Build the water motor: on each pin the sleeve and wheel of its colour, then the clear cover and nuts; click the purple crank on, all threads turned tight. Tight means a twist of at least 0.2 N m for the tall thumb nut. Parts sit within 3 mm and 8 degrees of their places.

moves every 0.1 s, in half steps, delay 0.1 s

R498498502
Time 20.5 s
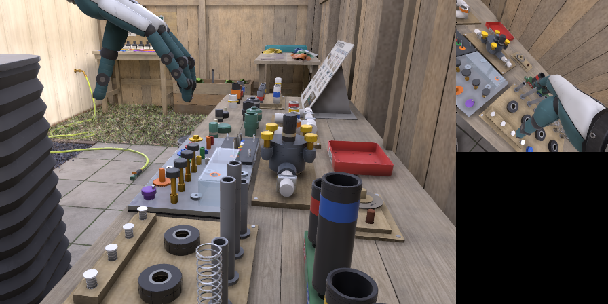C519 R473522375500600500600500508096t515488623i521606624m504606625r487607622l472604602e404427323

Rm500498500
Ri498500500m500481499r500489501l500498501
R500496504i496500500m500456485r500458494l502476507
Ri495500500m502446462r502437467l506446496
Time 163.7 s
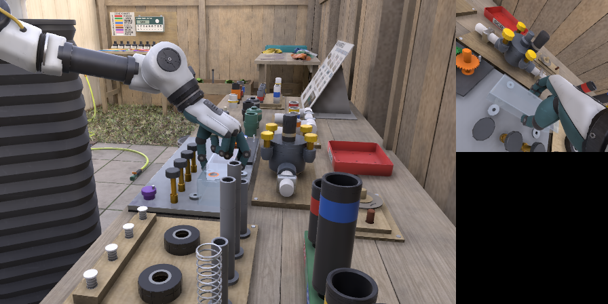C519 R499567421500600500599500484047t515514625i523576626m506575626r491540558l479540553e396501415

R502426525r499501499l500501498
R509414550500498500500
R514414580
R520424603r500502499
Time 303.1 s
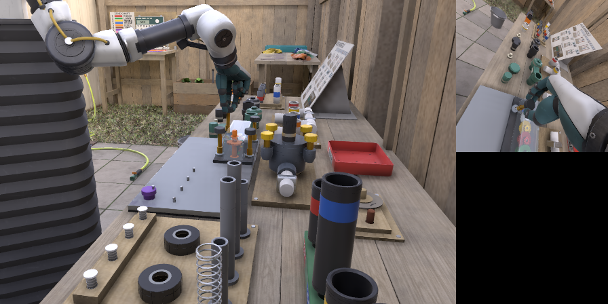C519 R502554492500600500538500592018t515528624i524561625m507562625r490543556l478542551e418513454

hold
hold
hold
hold
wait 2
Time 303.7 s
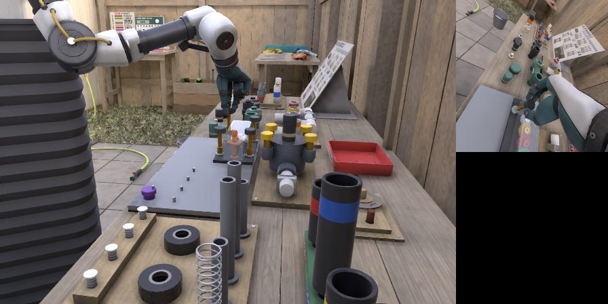C519 R503554493500600500537500593018t515528624i524561625m507562625r490543556l478542551e419513455

hold
R496496499
hold
hold
R496496501
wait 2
R498500501
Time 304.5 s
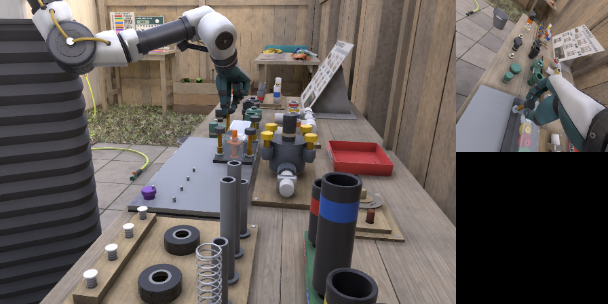C519 R502554493500600500537500593018t515528624i524561625m507562625r490543556l478542551e418513455

R498504501
R497506503
R497504503
R498504501
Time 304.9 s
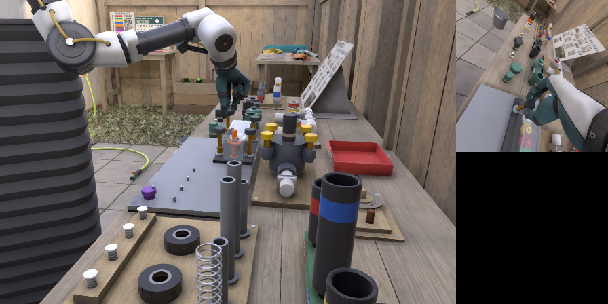C519 R502556493500600500537500593018t515528624i524561625m507562625r490543556l478542551e418513455

R498506501
R498506501
R498506501
R498504501t501514496m499490495
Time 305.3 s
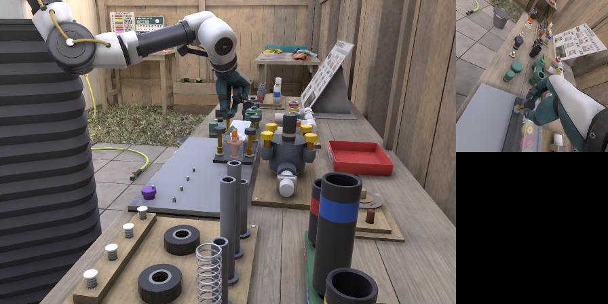C519 R502557493500600500537500593018t515528624i524561625m507562625r490543556l478542551e418514455

R496502501
R498500501
hold
hold
R500498500500510500500
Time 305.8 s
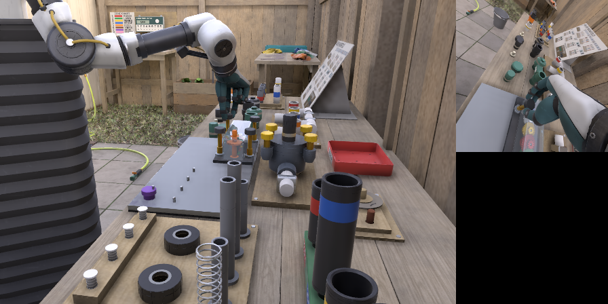C519 R502558493500600500537500593018t516529624i524561625m506562625r490543556l478542551e418514456

R502498499500528500500
R502498499500564500500
R500498500499592498500
R500498500499588498500
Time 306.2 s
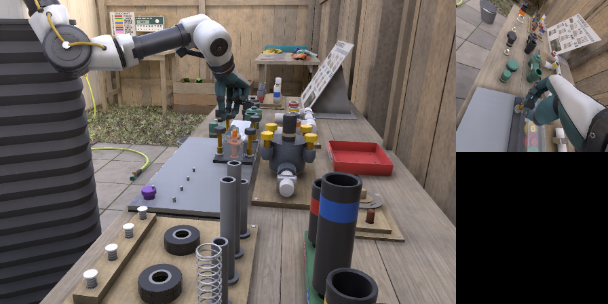C519 R502558493499600500554501584018t517529624i524562626m506562625r490543556l478542551e414516456

R500498500499564498500t499510498m500493498
R500496500500534500500t500503499i500499499m500498499
Rt500499500i500501500m500501500
Rt500497500i500503500m500503500
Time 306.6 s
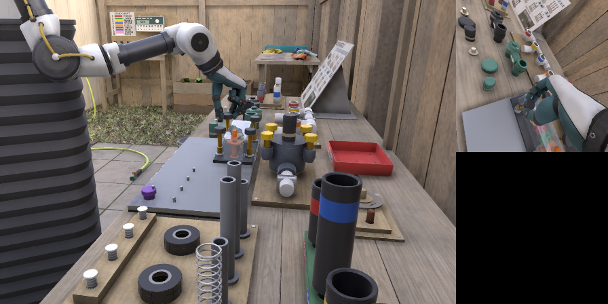C519 R502558493500600500585500552019t516528624i525562625m507563625r490543556l478542551e406520462

Rt500497500i500504500m500504500
hold
Rt500499500i500504500r500499501l500500501
Rt499500500i499503500m500501500r500498504l501498503
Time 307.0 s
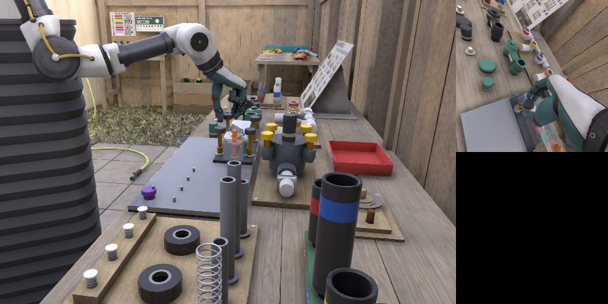C519 R502558492500600500586500551026t517525624i525566625m507567625r490543556l478542551e405520462

R501496502m500501500l501497504
R518496496r500499506l500499503
R533496492l500500502
R523496505t499501500r500500503l500500502
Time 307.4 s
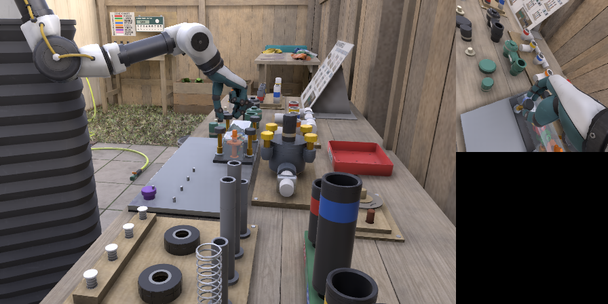C519 R503558492499600500586500551029t516524624i524569625m507568625r490541561l478540555e407520462

R500496523r500500502
R481498536t500506499r500500502l500500502
R472498540t503508499
R457498522t509510499r500499501l500500502
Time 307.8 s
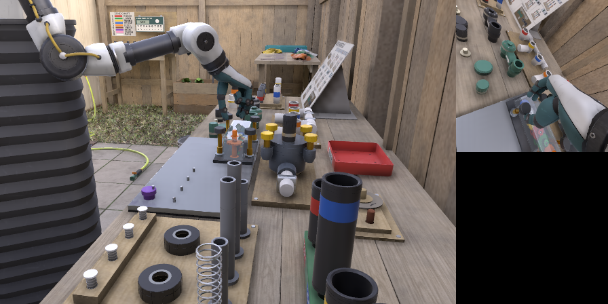C519 R505558494500600500586501551034t508519624i524569625m507568625r490541564l478540557e408519465

R448496497t510513499l501500501
R467498472
R495498457t500499500l501499501
R519500451t498496501m499496499
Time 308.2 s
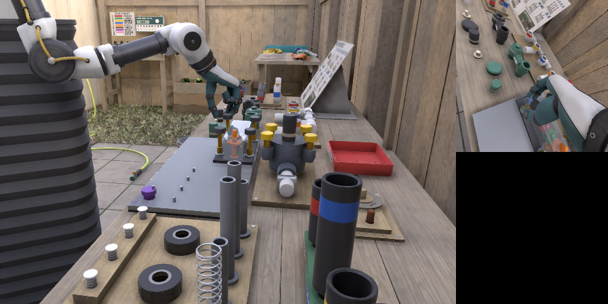C519 R498558495500600501586500551026t517529624i524569625m507572626r490540565l479540559e401521463

R528502454498500501500m498492498
R537500485i499495499m499491498
R540500518i498492499m500498500
R524496543
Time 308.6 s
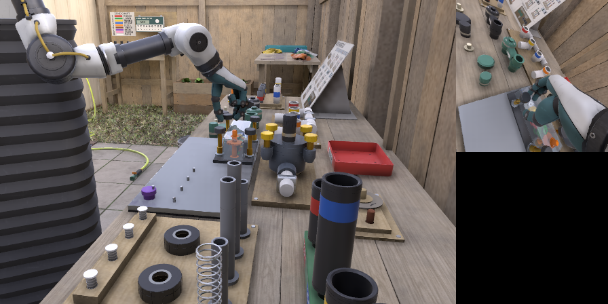C519 R503558488500600500586500551029t515525625i524571626m506567625r490540565l479539559e406519457

R498496543i500499500m500502500
R481496541i500501500r500500501
R472496535m500501500
R456496520t510508499
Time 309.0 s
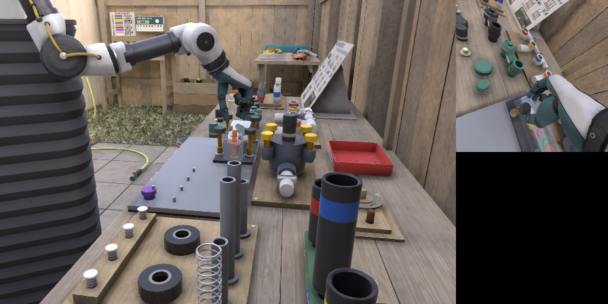C519 R505558494500600499586500551033t507519625i523567625m506568625r490540566l479539559e408519465

R447496495t511511499
R466498470t504506499
R497498456t499500500
R521500450
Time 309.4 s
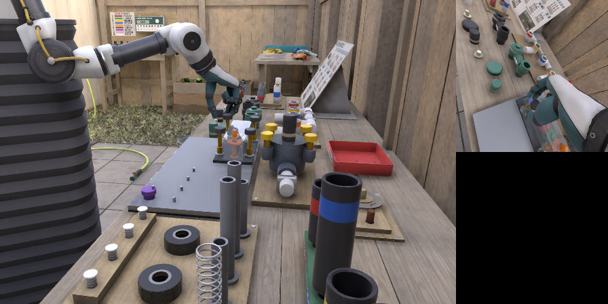C519 R498558495500600500586500551028t518527624i523568625m507572626r490540566l479539560e401522463

R529502456m499491498
R536502483m499491498
R542500517i499492499m500498499
R525494540m500501500
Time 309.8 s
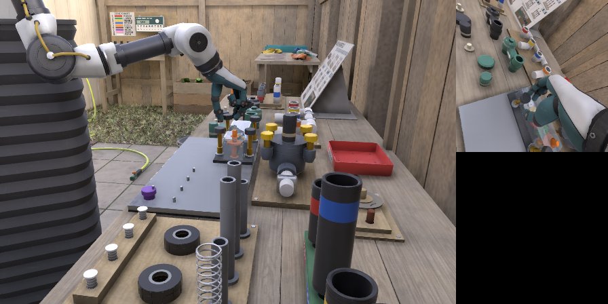C519 R503558488500600500586500551028t516526624i524571626m506567625r490540566l479539560e406519457

R498494543i500499500
R481496541i500501500
R471498538
R456496520t510507500
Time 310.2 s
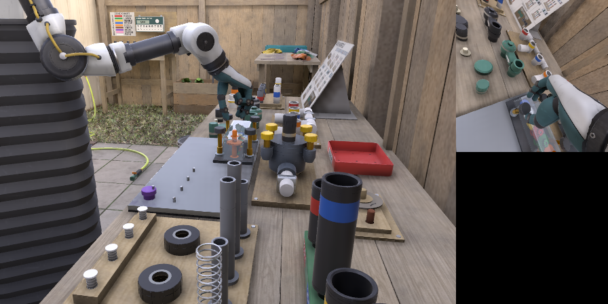C519 R505558494500600499586501551033t507519624i524567625m506568625r490540566l479539560e408519465

R447496495t511511500
R468498469t504506499
R497498456t499501500
R521500450t498499500
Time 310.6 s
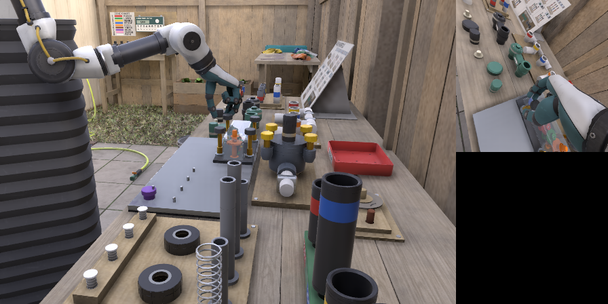C519 R498558495500600500586500551028t518527624i524568625m507572626r490540566l479539560e401522463

R528502454t498498500m499491498
R538500482m500491498
R542498517t499499500i498492499m500498500
R525496542
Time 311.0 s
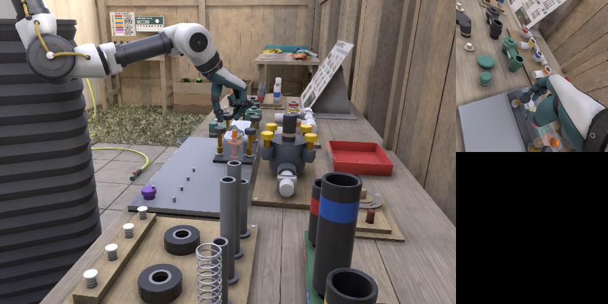C519 R503558488500600500586500551028t515526624i524571626m506567625r490540566l479539560e406519457

R498496543i500499500m500502500
R480498539i500501500m500501500
R471498538t506503500
R456498520t511507500
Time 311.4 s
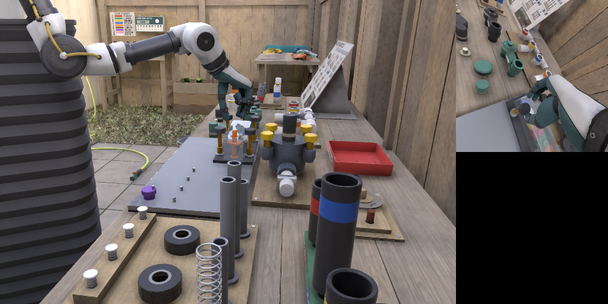C519 R505558494500600499586500551033t506519624i523567625m506568625r490540566l479539560e408519465

R448496497t512511500
R466498470t504506499
R497498456t499501500
R519500451t497499500
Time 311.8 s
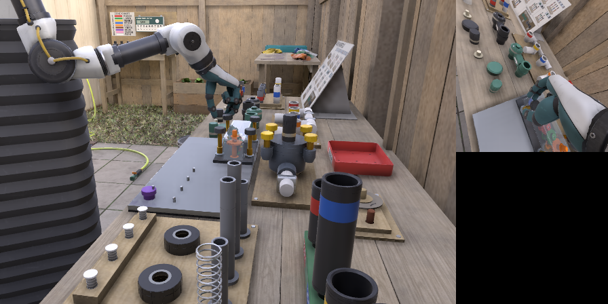C519 R498558495500600500586500551028t518527624i523568625m507572626r490540566l479539560e401522463

R528500454m499492498
R538500482t499499500m499491498
R542498517i499492499m500497499
R525496540m500501500
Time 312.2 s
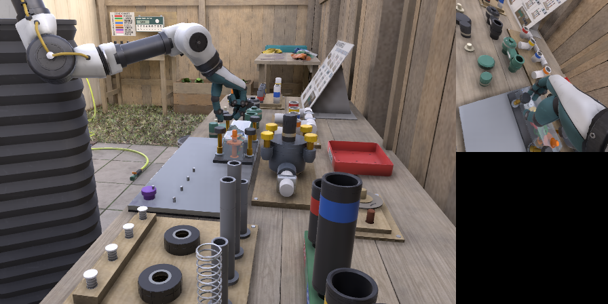C519 R503558488500600500586500551028t515526624i524571625m506568625r490540566l479539560e406519457

R498496543i500499500
R480498539i500501500
R471498538t506503500
R456496520t511507500
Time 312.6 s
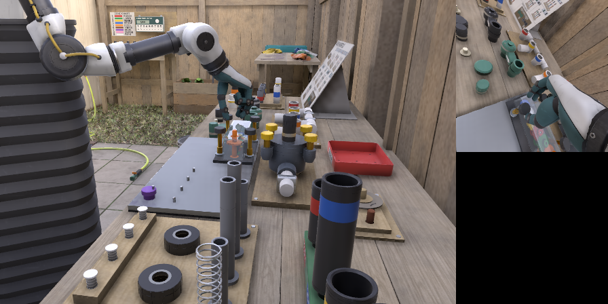C519 R505558494500600499586500551033t506519624i524568625m506568625r490540566l479539560e408519465

R448496497t511511500
R468498469t504506500
R497498456t499501500
R521500450t497498500
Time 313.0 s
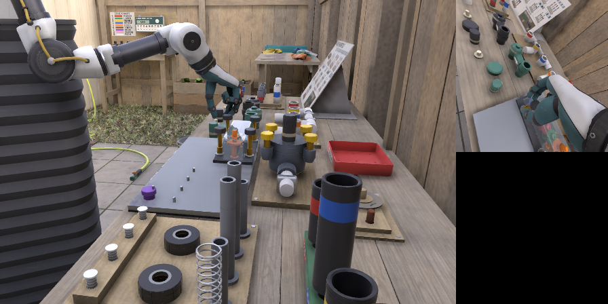C519 R498558495500600500586500551028t518527624i524568625m507572626r490540566l479539560e401522463

R524502455m499491498
R518500490m499491498
R507500525i498492499m500497500
R500496536i498492499m500501500
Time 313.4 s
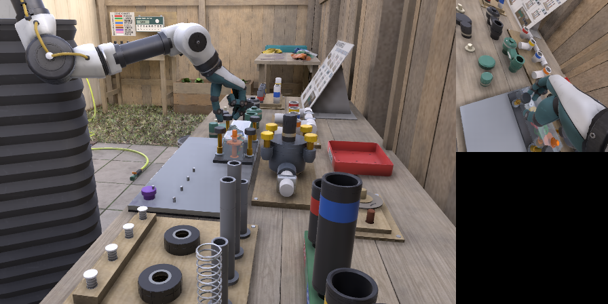C519 R502558488500600500586500551030t515525624i525574626m506567625r490540566l479539560e405520457

Ri499495500m500502501
Ri500499500
Ri501502500
hold
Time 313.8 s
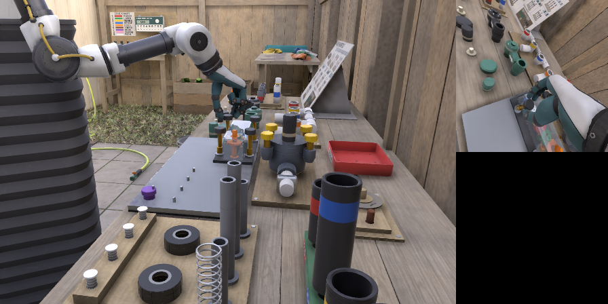C519 R502558493500600500586500551027t515525624i523566625m506568625r490540566l479539560e405520462

hold
hold
R501498502
hold
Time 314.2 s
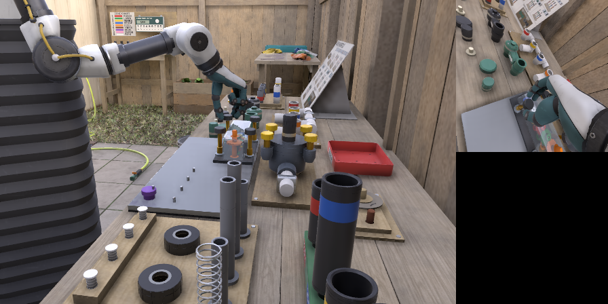C519 R502558493500600500586500551028t515525624i524568625m506569626r490540566l479539560e405520462

hold
hold
R518496496
R533496492
R525496504
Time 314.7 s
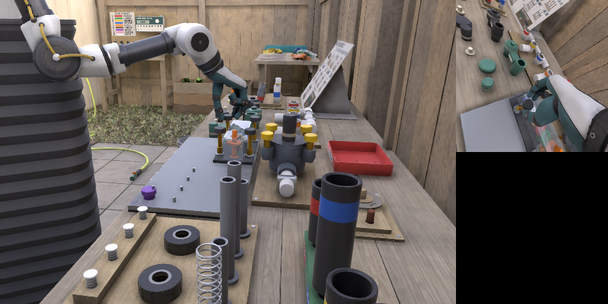C519 R503558492500600500586500551029t515524624i524568625m506569626r490540566l479539560e406520462

R500498523t500504500
R481498536
R472496540t504507499
R455498522t510510499
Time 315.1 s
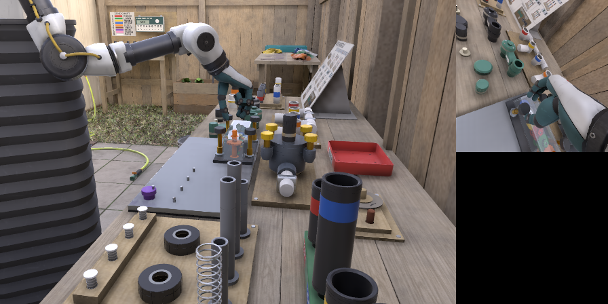C519 R506558494500600499586500551034t507519625i524568625m506569626r490540566l479539560e408519465

R447498500t512513499
R467498472
R496498459t500499500
R519498451t498497500
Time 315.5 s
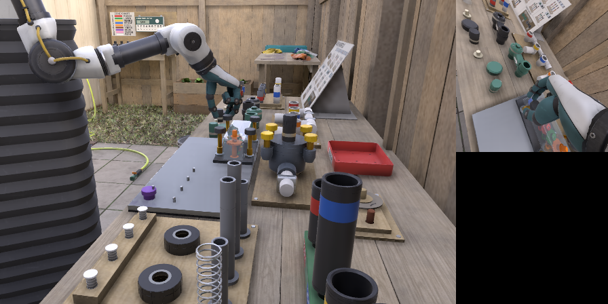C519 R498558495500600500586500551026t518529624i524568625m507572626r490540566l479539560e401521463

R529500456m499492497
R538500482t498498500m500492497
R542500517i498493499m500498499
R523496541m500501501
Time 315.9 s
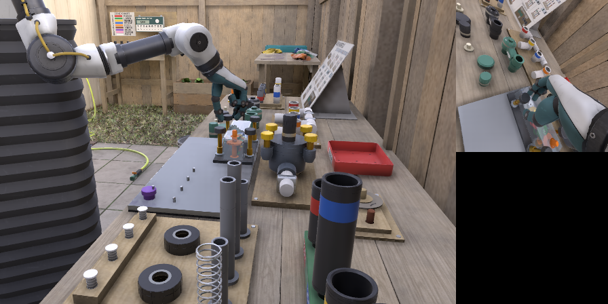C519 R503558488500600500586500551028t516526624i524571625m506567624r490540566l479539560e406519457

R499496545i500499500
R481496541
R471496538t507503500i500501500
R454498521t512507501
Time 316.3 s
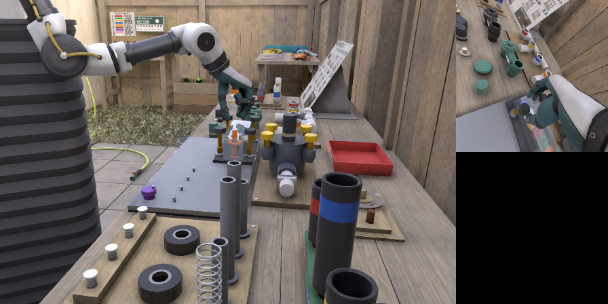C519 R506558494500600499586500551033t505520624i524568625m506568625r490540566l479539560e408519465

R446498498t513511500
R467498472
R497496456t499501500
R521498450t497499500
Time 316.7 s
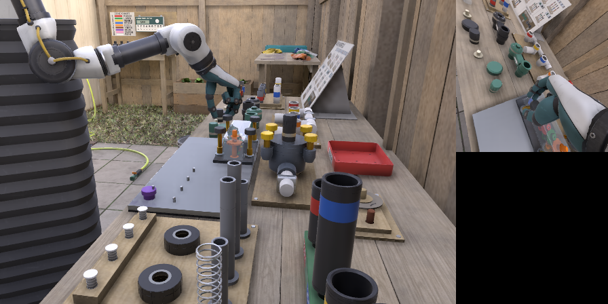C519 R498558495500600500586500551028t518527624i524568625m507572626r490540566l479539560e401522463

R528500454m499492498
R539500484i499496500m499492498
R542500517i499493499m500498499
R525496540
